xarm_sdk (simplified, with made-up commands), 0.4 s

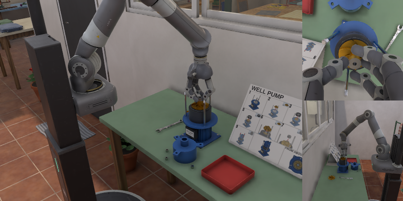R 513 -236 232, 0 0 -100, -34 94 0, 23, tips 0 -19 175, 30 6 174, 0 27 179, -30 5 173. Camera -330 -1245 891, 44 78 -45, 85 -53 -8
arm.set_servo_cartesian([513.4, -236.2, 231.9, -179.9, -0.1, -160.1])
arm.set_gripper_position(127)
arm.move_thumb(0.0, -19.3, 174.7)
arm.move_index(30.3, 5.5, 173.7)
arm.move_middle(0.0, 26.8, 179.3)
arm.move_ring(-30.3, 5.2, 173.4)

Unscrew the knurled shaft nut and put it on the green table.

arm.set_servo_cartesian([513.1, -232.1, 232.8, -179.9, -0.1, -161.1])
arm.set_gripper_position(170)
arm.move_thumb(0.0, -26.4, 174.8)
arm.move_index(30.3, 24.9, 177.7)
arm.move_middle(0.0, 28.8, 177.3)
arm.move_ring(-30.3, 24.5, 177.3)
